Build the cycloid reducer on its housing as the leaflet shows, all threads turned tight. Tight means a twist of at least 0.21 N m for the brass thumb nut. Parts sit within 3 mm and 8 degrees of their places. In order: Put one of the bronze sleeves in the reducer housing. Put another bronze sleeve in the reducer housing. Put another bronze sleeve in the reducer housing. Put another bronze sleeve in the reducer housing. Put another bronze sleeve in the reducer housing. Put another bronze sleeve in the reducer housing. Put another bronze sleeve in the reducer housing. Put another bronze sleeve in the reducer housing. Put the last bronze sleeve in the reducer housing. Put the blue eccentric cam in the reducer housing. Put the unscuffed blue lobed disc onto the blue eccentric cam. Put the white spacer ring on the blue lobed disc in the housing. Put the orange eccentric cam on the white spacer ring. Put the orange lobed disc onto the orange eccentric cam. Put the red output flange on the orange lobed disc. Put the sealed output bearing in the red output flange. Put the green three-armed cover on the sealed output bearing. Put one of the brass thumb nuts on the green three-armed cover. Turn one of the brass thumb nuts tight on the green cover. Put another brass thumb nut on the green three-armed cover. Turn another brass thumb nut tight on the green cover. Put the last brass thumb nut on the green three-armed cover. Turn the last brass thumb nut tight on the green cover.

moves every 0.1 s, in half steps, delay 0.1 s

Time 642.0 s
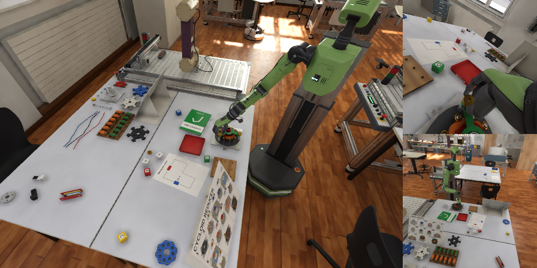C548 R540745472501599488400500493017t508531623i527563626m505564624r490543556e611702538

R501500503486516500500
R501500503486514500500t519537482i497477491m500484493
R499500502490510501500
R500500500
Rt519536482i493476490
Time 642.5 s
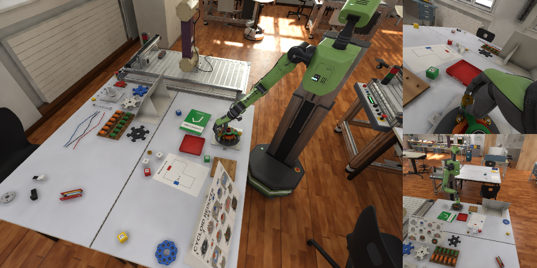C548 R540745473499597476400500506017t510532623i527563626m507563624r490543556e612701541

hold
R501500498500500500500
hold
Rt519537482i499475490m498484493
hold
